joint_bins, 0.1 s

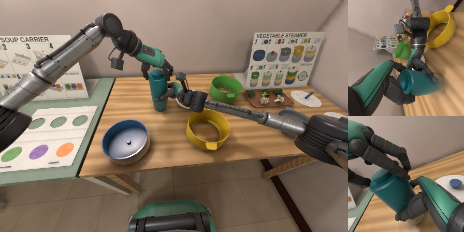R joints 71 41 -79 104 12 -34 133, 610 17 91, 27 83 -48, 95 -31 0, 78, tips 15 -1 125, 23 95 128, 6 89 126, -10 43 56, -22 42 51. L joints 85 30 -60 85 86 -69 -49, 607 24 178, 35 -2 -94, 0 100 -2, 72, tips 13 -6 124, 24 -93 127, 6 -92 125, -10 -43 56, -22 -42 51. Torso joints 188. Base. Head -5 39. Camera 167 -7 448, 64 -6 -77, -8 -100 2

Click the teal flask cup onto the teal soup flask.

128 128 128 128 128 128 128 167 128 128 128 128 128 128 128 128 128 128 128 128 128 128 128 127 128 128 128 128 129 128 153 128 128 128 128 128 128 128 128 128 128 128 128 128 128 128 128 128 128 128 128 128
